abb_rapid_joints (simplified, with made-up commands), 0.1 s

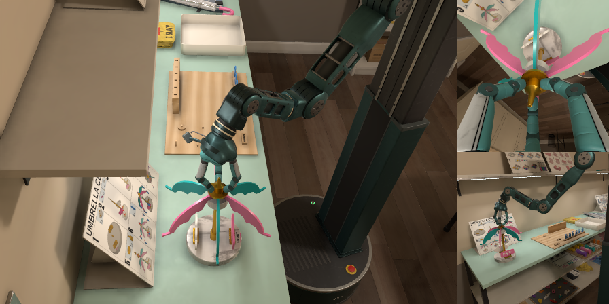R joints -19 37 84 5 -77 -169, 602 215 279, 1 21 -98, -98 -21 -5, 29, tips 0 -22 152, 20 11 152, -20 11 152. Torso joints 833. Base. Camera 881 903 1183, -27 -64 -72, -94 32 7
MoveAbsJ [-18.5,37.1,84.1,4.8,-77.0,-168.9], v10, fine, tool0;
g_MoveTo 28.9;
Set_thumb [0.0,-22.5,151.9];
Set_index [19.8,11.5,152.4];
Set_middle [-19.8,11.4,152.5];
Set_torso [832.6];
Set_base [0.0,0.0,0.0];

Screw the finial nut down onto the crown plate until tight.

MoveAbsJ [-18.8,37.0,84.3,3.9,-77.1,-167.8], v40, fine, tool0;
g_MoveTo 22.3;
Set_thumb [0.0,-18.6,152.4];
Set_index [17.6,10.4,152.3];
Set_middle [-15.8,9.4,152.4];
